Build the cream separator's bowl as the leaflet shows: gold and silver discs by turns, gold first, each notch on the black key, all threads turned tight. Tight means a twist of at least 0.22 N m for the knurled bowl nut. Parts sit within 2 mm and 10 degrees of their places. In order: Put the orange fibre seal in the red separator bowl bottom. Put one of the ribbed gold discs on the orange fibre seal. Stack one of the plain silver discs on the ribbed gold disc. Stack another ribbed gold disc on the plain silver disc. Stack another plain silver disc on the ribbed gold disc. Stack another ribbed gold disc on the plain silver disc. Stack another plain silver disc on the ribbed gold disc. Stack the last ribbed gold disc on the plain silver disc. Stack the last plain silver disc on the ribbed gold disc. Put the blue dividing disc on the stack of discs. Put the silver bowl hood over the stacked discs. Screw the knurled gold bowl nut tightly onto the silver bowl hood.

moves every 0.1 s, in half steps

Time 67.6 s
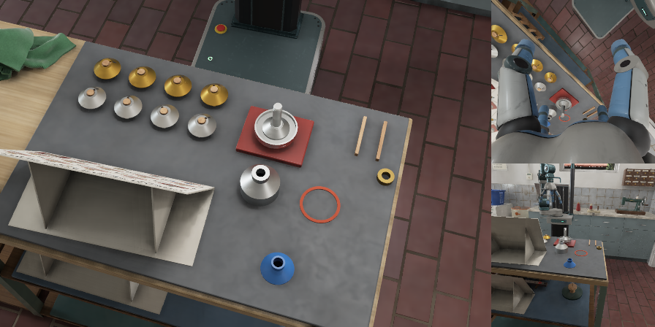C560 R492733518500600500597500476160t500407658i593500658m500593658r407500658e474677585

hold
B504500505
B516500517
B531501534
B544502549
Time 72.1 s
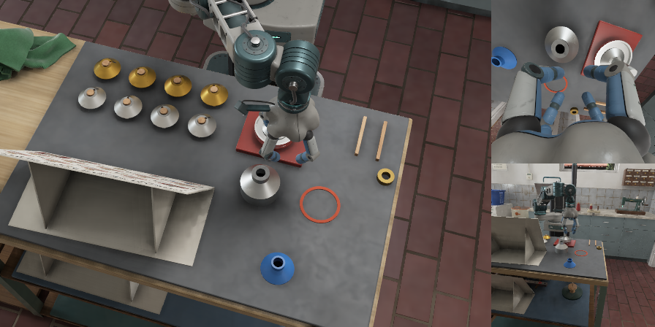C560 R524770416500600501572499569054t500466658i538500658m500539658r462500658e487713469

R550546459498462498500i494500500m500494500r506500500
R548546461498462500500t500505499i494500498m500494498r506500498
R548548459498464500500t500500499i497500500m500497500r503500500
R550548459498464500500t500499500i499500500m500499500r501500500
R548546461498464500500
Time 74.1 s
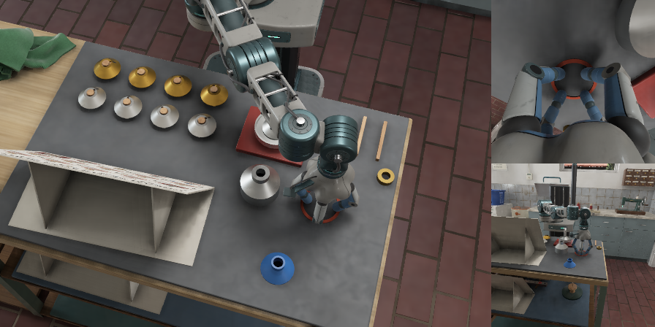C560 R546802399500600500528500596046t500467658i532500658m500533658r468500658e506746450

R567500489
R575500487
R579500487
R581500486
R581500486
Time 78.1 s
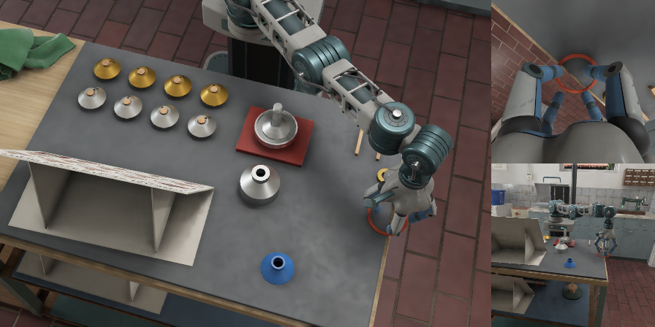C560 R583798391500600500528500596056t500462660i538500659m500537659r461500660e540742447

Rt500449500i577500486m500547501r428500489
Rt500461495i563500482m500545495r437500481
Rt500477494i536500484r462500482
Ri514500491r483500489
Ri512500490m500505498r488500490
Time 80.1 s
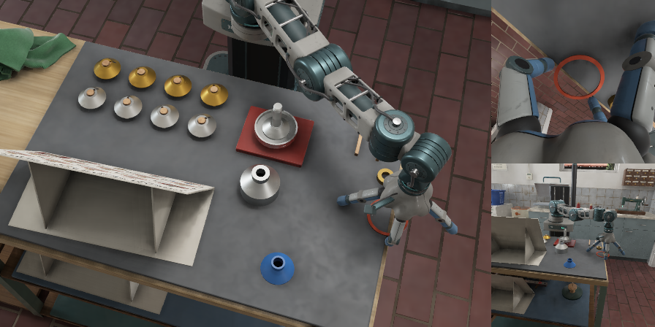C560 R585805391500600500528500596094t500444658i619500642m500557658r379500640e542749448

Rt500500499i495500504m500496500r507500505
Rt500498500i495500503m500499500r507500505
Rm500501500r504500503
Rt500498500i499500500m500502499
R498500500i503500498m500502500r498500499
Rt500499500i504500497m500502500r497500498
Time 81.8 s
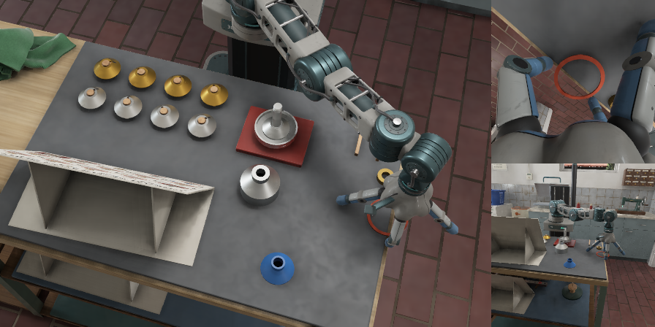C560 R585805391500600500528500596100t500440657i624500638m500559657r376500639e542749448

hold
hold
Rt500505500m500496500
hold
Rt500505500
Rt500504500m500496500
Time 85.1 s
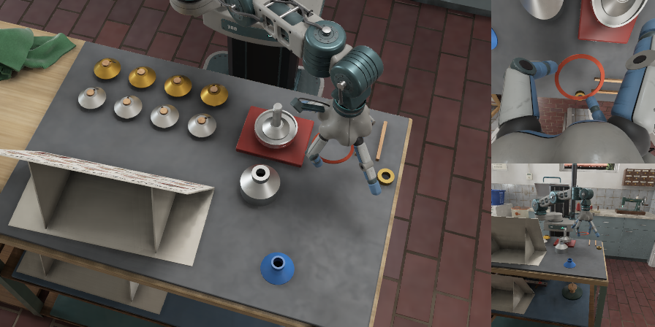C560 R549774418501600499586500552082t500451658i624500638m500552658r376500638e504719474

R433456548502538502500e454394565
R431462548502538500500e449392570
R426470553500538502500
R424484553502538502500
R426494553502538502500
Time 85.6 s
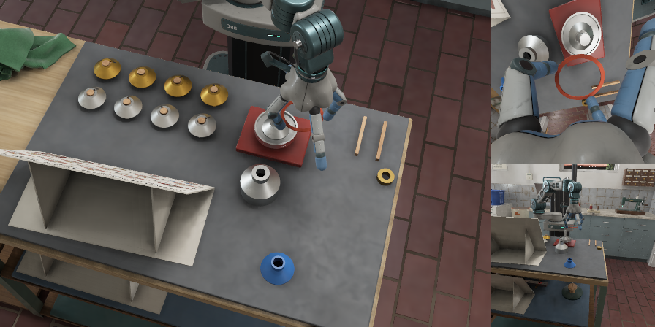C560 R533766430500600499597500523082t500451658i624500638m500552658r376500638e492701492

R433510550498536500500
R448538541488528498500e470466574
R466564528480518499500e481464566
R482574515476508500500e492470546
R493566507478502502500e500480526
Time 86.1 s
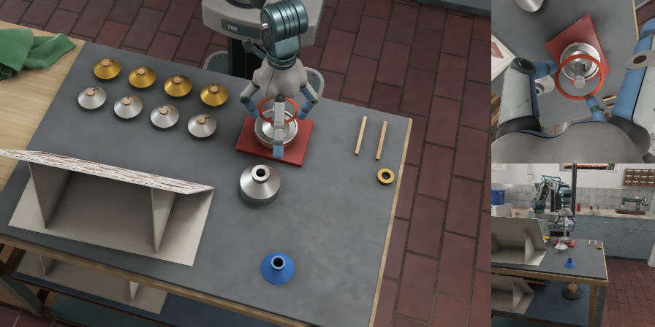C560 R519775440500599489600500498082t500451658i624500638m500552658r376500638e485692509

R499546504e504492510
R502526502496498501500e504498497
R502516500e499496494
R500510500e499496492
R500506500e499496494
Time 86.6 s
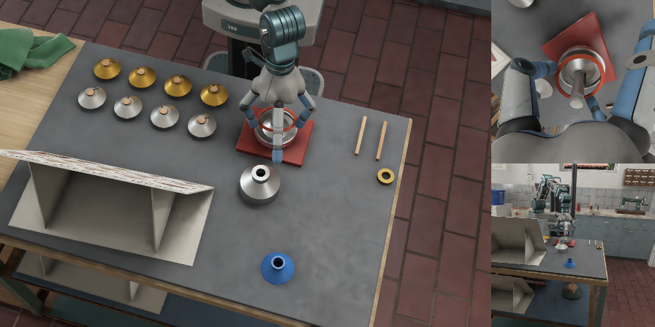C560 R519784441500598481600500498082t500451658i624500638m500552658r376500638e485691509

Re499496494
hold
hold
hold
R499504496506500501500
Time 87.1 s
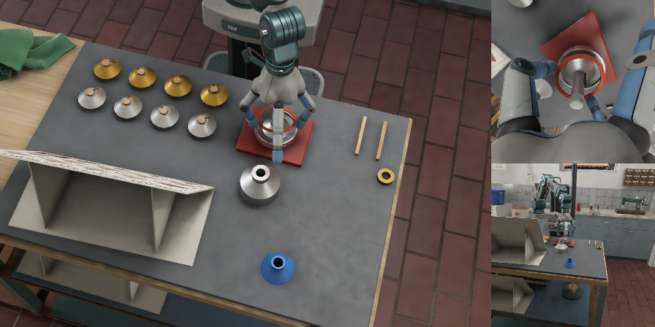C560 R519785441500598481600500498082t500451658i624500638m500552658r376500638e485690508

R501508492512500500500
R501512492510500500500
R500516498
R498518502
R500518500
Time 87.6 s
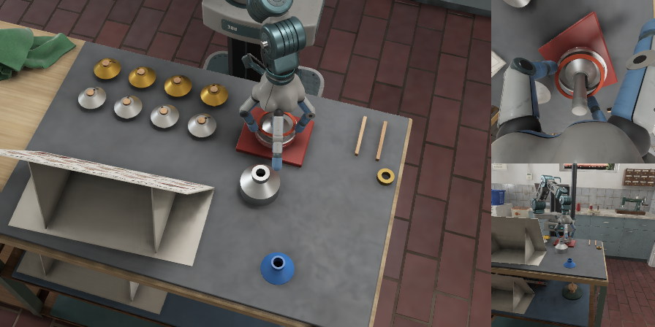C560 R519788440499599487600500498082t500451658i624500638m500552658r376500638e486693504

R500514500
R500512502
hold
R500502502
R500500502
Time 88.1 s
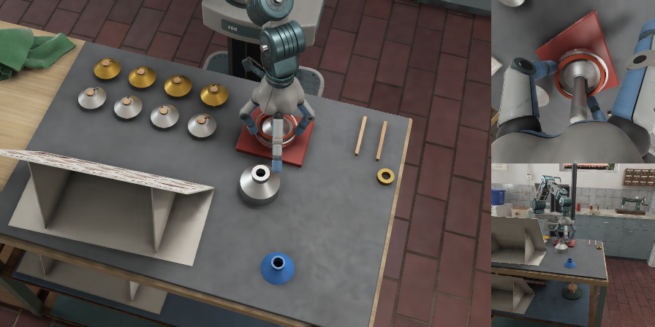C560 R519791440499599487600500498082t500451658i624500638m500552658r376500638e486693503

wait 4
R500500502
hold
hold
hold
Rt500498500i499500501m500500501r501500501
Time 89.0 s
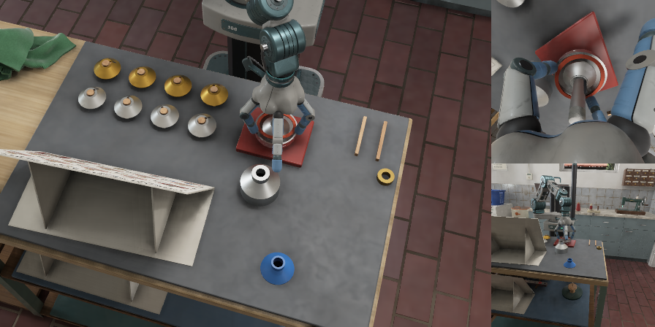C560 R519791440500599487600500498082t500451658i624500638m500552658r376500638e486693504

Rt500489502i492500507m500505501r508500507
Rt500472503i482500513m500521503r518500513
Rt500463500i475500516m500536500r525500516
Ri477500513m500535498
Ri485500508r515500508
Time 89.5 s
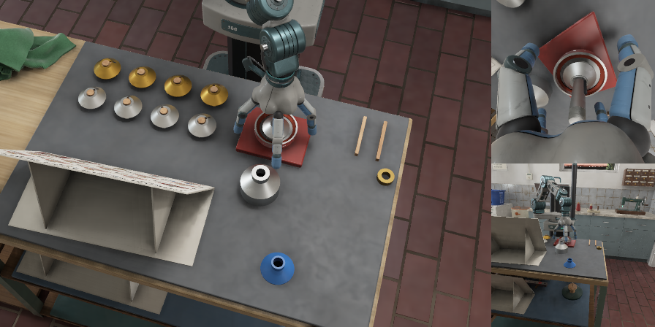C560 R519791441499599487600500498155t500412659i599500655m500587659r400500655e486693504

Rt500493499i492500504m500511498r508500504
Rt500495499
hold
R500486500t500511500i488500500m500488500r513500500
R500458500t500512500i488500500
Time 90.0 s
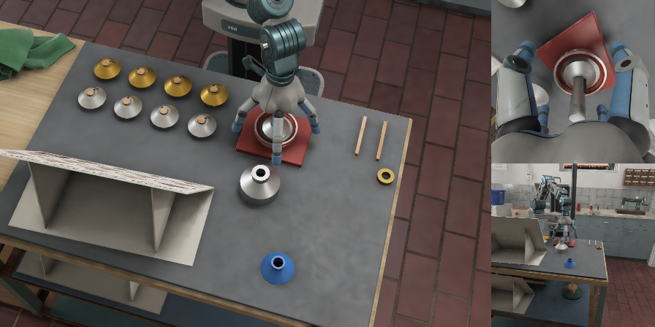C560 R519790441499599487600500498160t500410658i591500658m500591658r409500658e486693504

R500428500t500510499i489500499m500490499r511500499
R500404500t500510499i490500499m500491499r510500499
R491406508502508500500t500511500i489500500m500490500r511500500
R476428526504520499500t500512500i488500500m500489500r512500500
R462456541504530499500t500512500i488500500m500489500r512500500
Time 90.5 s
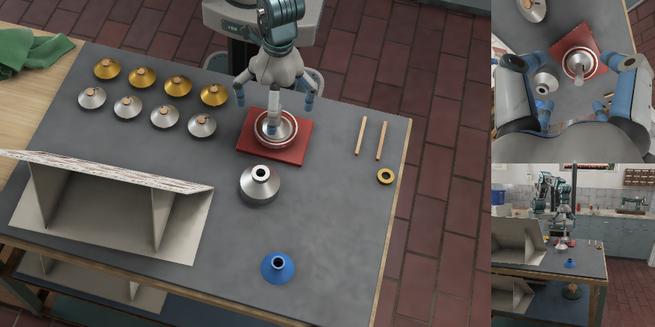C560 R516768444499599488599499489122t500431658i571500658m500572658r429500658e481686510

R454482550504534501500t500512500i488500500m500489500r512500500
R452500553506536501500t500512500i488500500m500489500r512500500
R452512553506538499500t500512500i488500500m500489500r512500500e472480537
R452520551506538499500t500511500i488500500m500489500r512500500e473480533
R453530548506538499500t500505500i490500500m500488500r510500500
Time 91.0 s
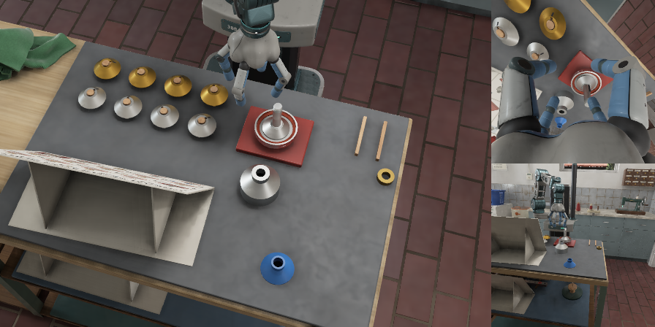C560 R503770458497600493590500457087t500449658i553500658m500556658r447500658e475681522

R457536548506538497500t500504500i495500500m500495500r505500500
R457536548506538497500i496500500m500495500r504500500e480492526
R455538544506538497500t500503499i496500499m500496499r504500499
R454542538504538497500t500505499i493500499m500493499r507500499
R452546530504538497500t500500501i499500500m500498500r501500500
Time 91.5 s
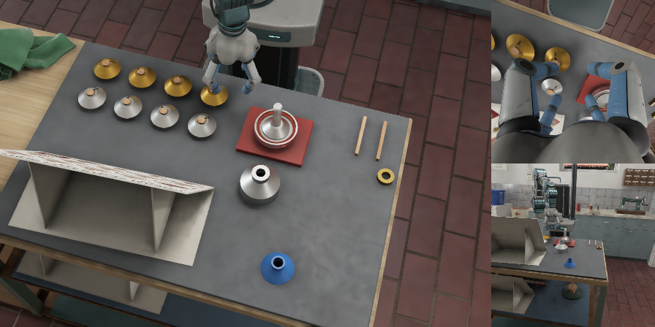C560 R492781470498600497570500428074t500454657i546500657m500547657r455500657e471679529

R453550522504538497500t500499500
R455560512503534495500t500498500
R459570511501530496500i502500500r498500500
R471572507502522498500
R487562504
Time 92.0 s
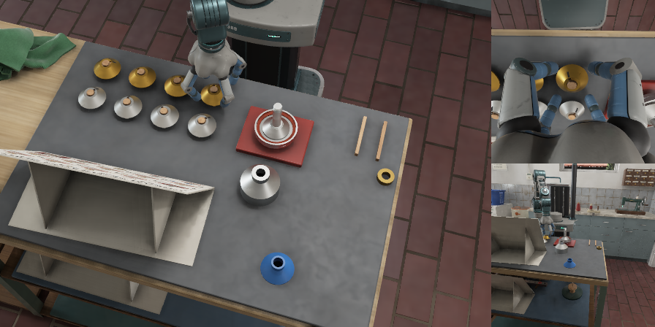C560 R482797473500600500548500412076t500452657i548500657m500548658r452500657e470682524

R496542501
hold
hold
hold
hold
Rt500505500i494500500m500494500r506500500
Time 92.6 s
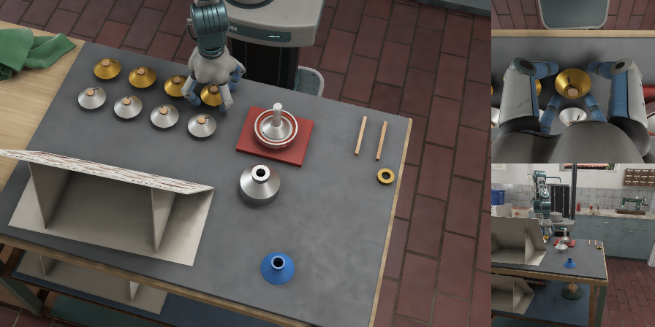C560 R482801473500600500549500413076t500452657i548500657m500548658r452500657e470684521

Rt500512500i488500500m500488500r512500500
Ri488500500m500488500r512500500
Rt500501500i498500500m500497499r502500500
R500502500t500503498i495500498m500492497r506500498
Rt500506498i490500497m500488496r510500497
R500496500t500506498i490500497m500489497r510500497
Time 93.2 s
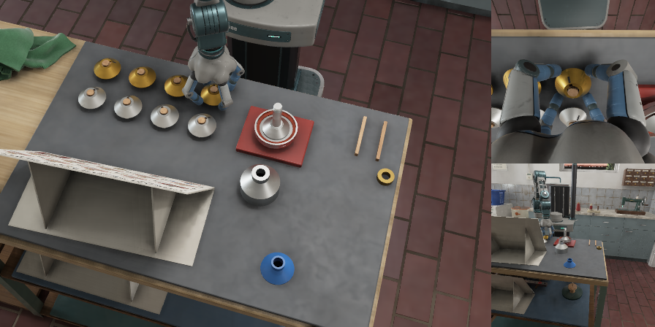C560 R482801473500600500549500413063t500459657i541500657m500541657r459500657e470684521

R500476500
R504450497500502500500
R520430486500506500500
R538424471500510500500
R552426459500514500500
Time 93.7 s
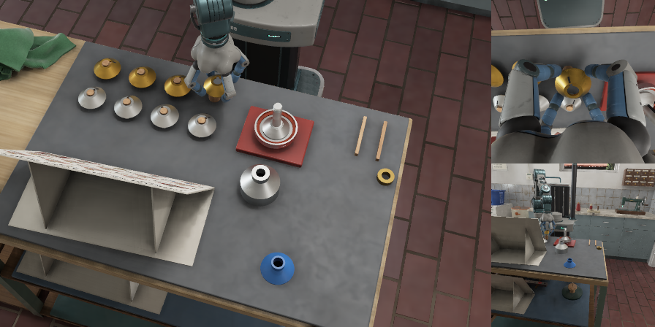C560 R486788470500600500545500411063t500459657i541500657m500541657r459500657e469680526

R561428453500518500500e513502484
R565430451502520500500e518506475
R567434450502518500500
R570440448500518500500
R572450445500520500500
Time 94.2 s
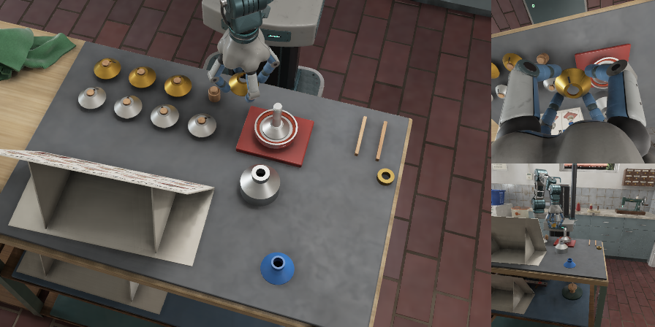C560 R502770457500600500529500404063t500459657i541500657m500541657r459500657e473681519

R577470442500520500500
R579494440500518500500
R563520453500512500500
R541536469500508500500
R518534487498504498500
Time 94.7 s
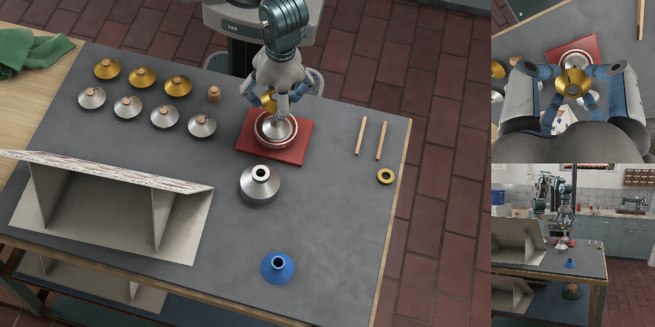C560 R519770445499600501516501401063t500459657i541500657m500541657r459500657e482686503

R505524495
R500516502
R500510500
R500508500
hold
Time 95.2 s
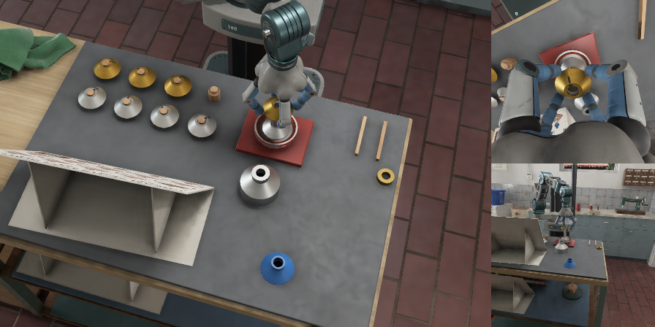C560 R520774444500600500516500401063t500459657i541500657m500541657r459500657e483687502

hold
R500500500
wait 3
R500502500500498500500
R500504500
R498508500500498500500
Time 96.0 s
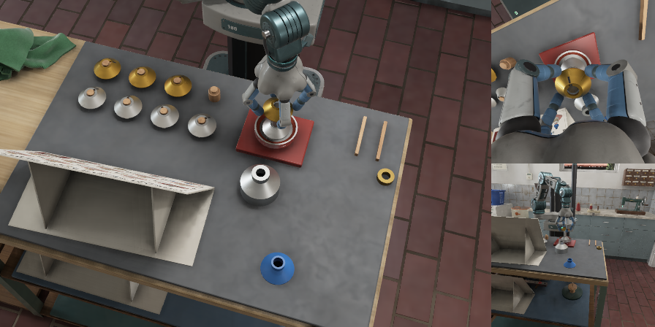C560 R520775444500600500517500401063t500459657i541500657m500541657r459500657e483687502

R498512500
R500518500
R502522500
R500526500
R500532500e507518495
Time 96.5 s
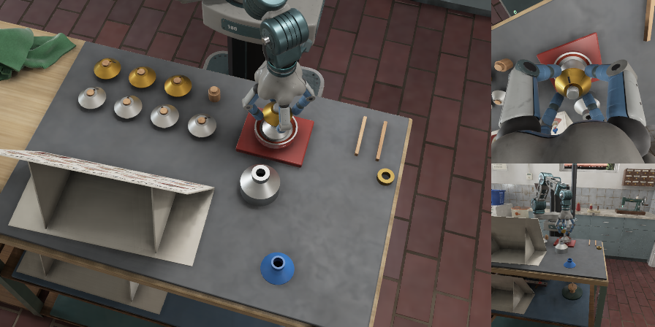C560 R519780444500600500517500401063t500459657i541500657m500541657r459500657e484688501

R500544500
R500552500
R500542500
R500522500
R500506500
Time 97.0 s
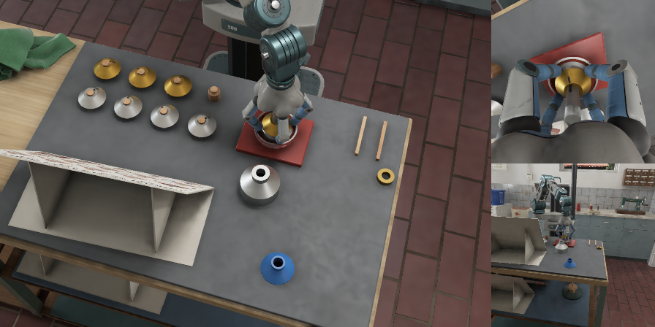C560 R519790444500600500517500401063t500459657i541500657m500541657r459500657e486692499

R500502500
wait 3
Rt500502500i495500499m500495499r505500499
Rt500499500i499500500m500499500r499500500
Rt500498500i502500500m500502500r498500500
Rt500496500i504500500m500504500r496500500
Rt500495500i506500500m500507500r494500500
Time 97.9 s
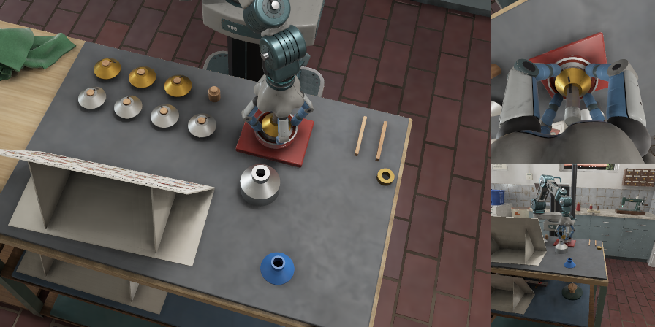C560 R520790444500600500517500401066t500457657i543500657m500543658r457500658e486692499

Rr495500500
Rt500497500i505500500m500507500r495500500
Ri502500500m500505500
R500486500m500502500r497500500
R500458500m500499500r499500500
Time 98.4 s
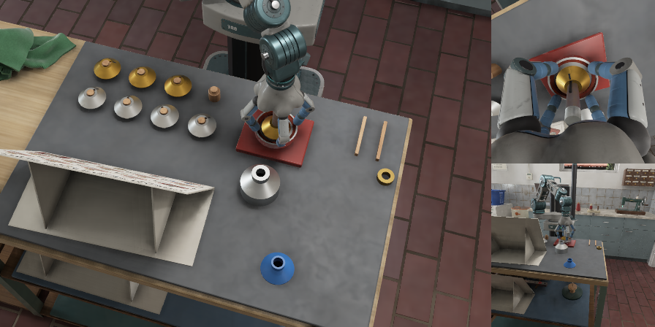C560 R519790444500600500517500401078t500452657i548500657m500550658r452500657e486692499

R500426500m500498500
R498402500r501500500
R478406502500496502500
R444432505502490502500
R415468510502484500500
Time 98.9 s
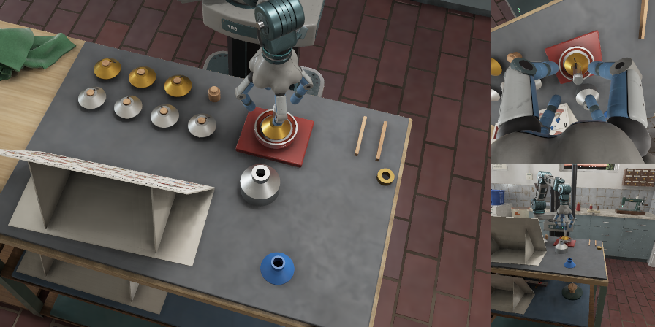C560 R515769444500600500520500402077t500452657i548500657m500548658r452500657e480685505

R397502513500482500500
R399532513500480500500
R409558511500480502500e474506517
R415574510500480502500e481516507
R417578512500480500500
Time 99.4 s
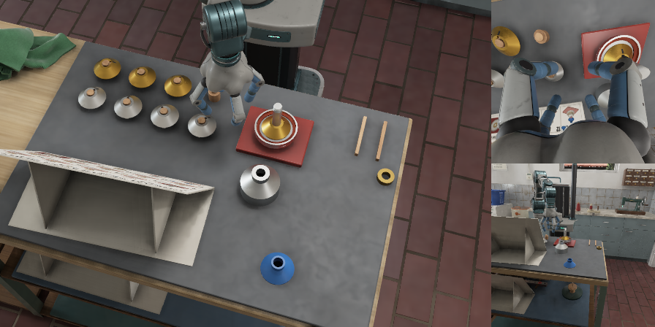C560 R490778448500600500538500407077t500452657i548500657m500548658r452500657e471685512

R423580511500482500500
R436586507500486500500
R458580505500490500500
R480566503
R494542501
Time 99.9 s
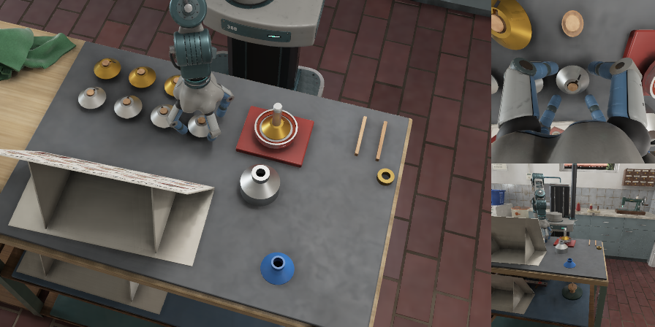C560 R476797450501600501548500412077t500452657i548500657m500548658r452500657e468690507

R500518500
hold
hold
hold
Rt500505500i494500500m500494500r506500500
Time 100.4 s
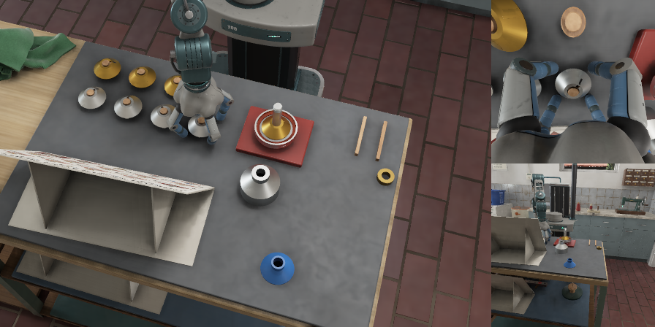C560 R476801450500600500548500412077t500452657i548500657m500548658r452500657e468691506

Rt500511500i488500500m500488500r512500500
Rt500511500i488500500m500488500r512500500
Rt500501500i497500499m500497499r503500499
Rt500502499i494500498m500493498r506500498
Rt500505498i490500497m500489496r510500497
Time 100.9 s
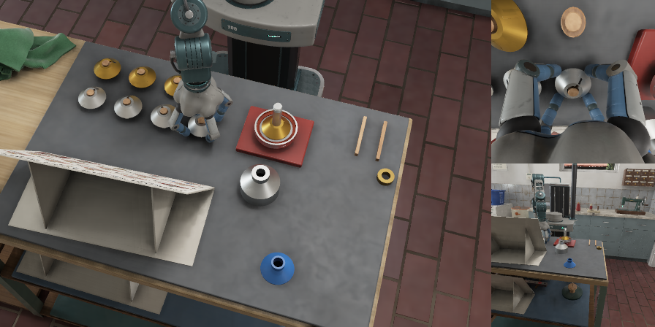C560 R476801450500600500548500412064t500459657i541500657m500541658r459500657e468691506

R500496500i490500497m500490497
R500476500
R504452499500498500500
R522432496500490500500
R542422495500482500500
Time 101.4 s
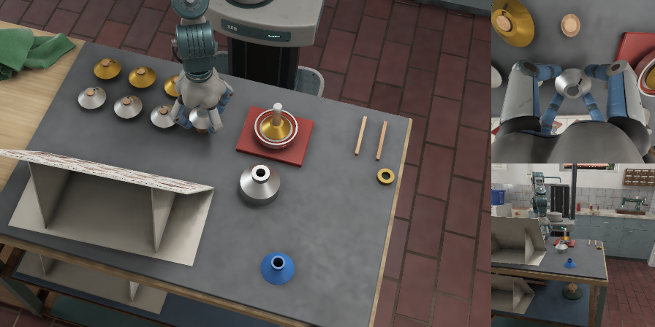C560 R478790450500600500552500415062t500459657i540500657m500541657r459500657e468687509

R559422492500474502500
R569426490500468502500e520488511
R573430490502466500500e520496501
R576432491502466500500
R580440491500466500500
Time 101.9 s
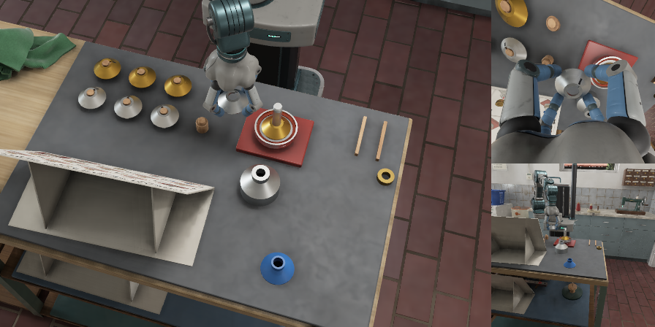C560 R497771447500600500574500433062t500459657i540500657m500541657r459500657e473684512

R585452488500466500500
R591474487500466500500
R593494486500468500500
R574520492500476500500
R546536494500486498500
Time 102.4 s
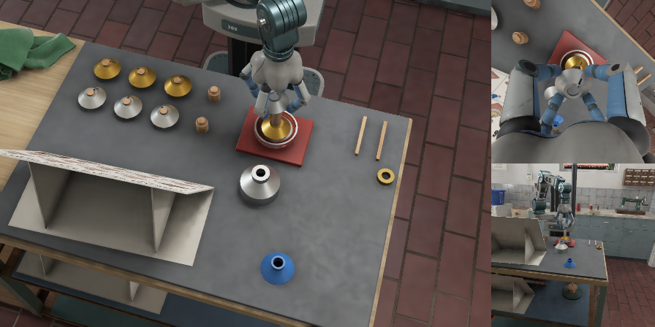C560 R517768444499600500589501454062t500459657i540500657m500541657r459500657e481685504

R518536499500494498500
R504524499
R500516500
R500510500
R500506500
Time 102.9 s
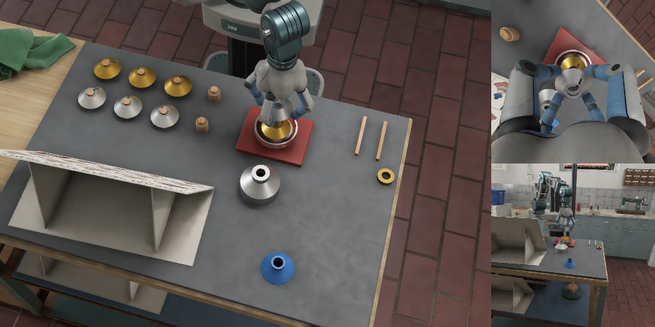C560 R519774444500600500590500456062t500459657i540500657m500541657r459500657e483686502

R498504500
hold
hold
hold
R500502500
R500504502
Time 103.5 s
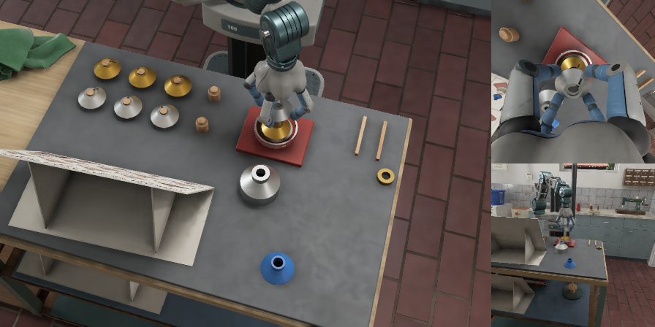C560 R519775444500600500590500456062t500459657i540500657m500541657r459500657e483686502

R500508502
R500512500
R500518500
R500522500
R500526500
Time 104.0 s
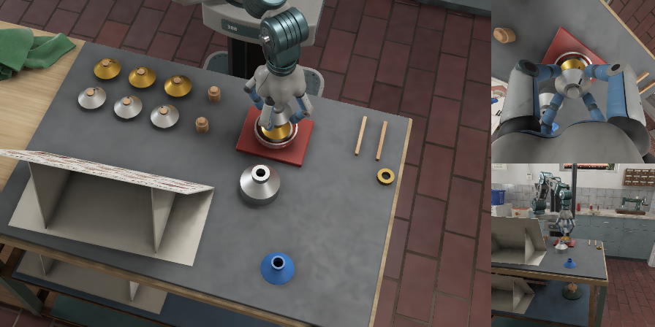C560 R519779444500600500590500456062t500459657i540500657m500541657r459500657e484687501

R500532500e507516495
R500544500
R500552500
R500540500
R500522500
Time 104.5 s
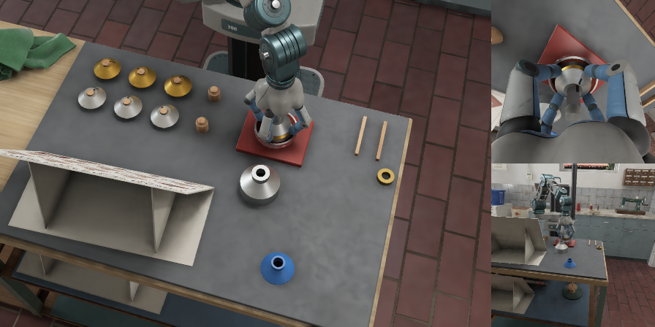C560 R519790444500600500590500456062t500459657i540500657m500541657r459500657e486691498

Ri491499497r510499497
Ri491499497r510499497
Ri491499498r510499498
Ri491499498r509499498
Ri491499498r509499497
Rt500503499i495499499m500495499r505499499
Rt500501500i500500499m500499500r500500499
Rt500498500i502500500m500502500r498500500
Rt500496500i504500500m500504500r496500500
